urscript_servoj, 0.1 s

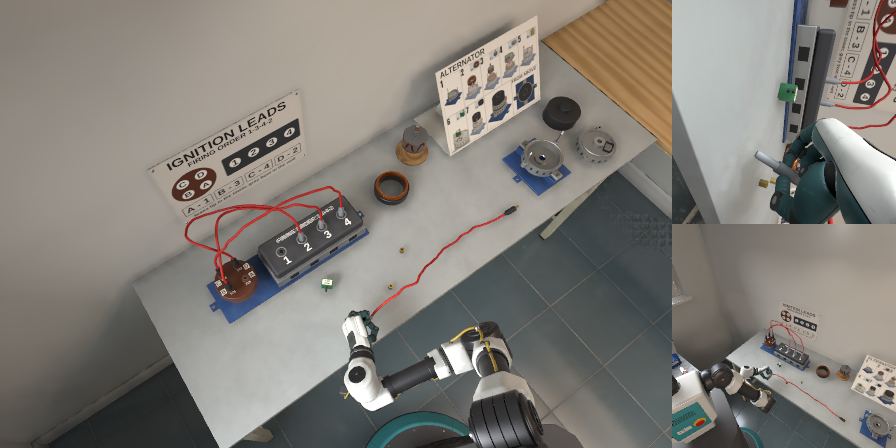R joints -28 30 107 -32 -106 47, 128 -518 52, -70 -44 -56, 51 -86 3, 0, tips 18 35 105, 19 56 107, 7 45 62, -11 42 56, -22 42 51. Torso joints 450. Base. Camera 294 -216 1374, -10 -42 -90, -97 24 -1
servoj([-0.4927, 0.5157, 1.8737, -0.5599, -1.8495, 0.8185])
rq_move(255)
set_thumb([0.018, 0.035, 0.105])
set_index([0.019, 0.056, 0.107])
set_middle([0.007, 0.045, 0.062])
set_ring([-0.011, 0.042, 0.056])
set_little([-0.022, 0.042, 0.051])
set_torso([0.450])
set_base([0.000, 0.000, 0.0000])

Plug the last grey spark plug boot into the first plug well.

servoj([-0.4912, 0.5306, 1.8645, -0.5521, -1.8480, 0.8077])
set_thumb([0.020, 0.051, 0.097])
set_index([0.022, 0.041, 0.098])
set_ring([-0.011, 0.043, 0.056])
set_little([-0.021, 0.041, 0.051])
